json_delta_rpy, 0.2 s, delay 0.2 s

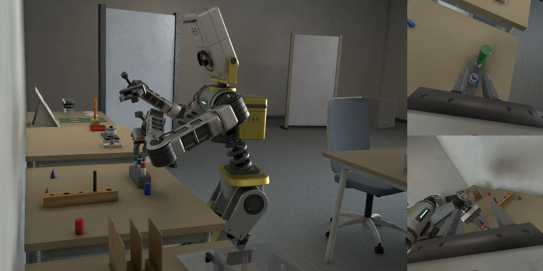R 394 -247 346, 15 98 -12, 94 -18 -31, 70. L 356 -110 141, 24 -63 -74, -93 -35 0, 30. Base. Camera 446 1745 547, -19 -97 -18, -98 18 4

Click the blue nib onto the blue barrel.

{"right": {"position": {"x": 32.5, "y": 5.6, "z": -26.4}, "rotation": {"roll": -4.6, "pitch": -0.6, "yaw": -6.8}, "grip": 0.40}, "left": {"position": {"x": 19.5, "y": 35.8, "z": 11.7}, "rotation": {"roll": 0.4, "pitch": 0.1, "yaw": 5.2}}}
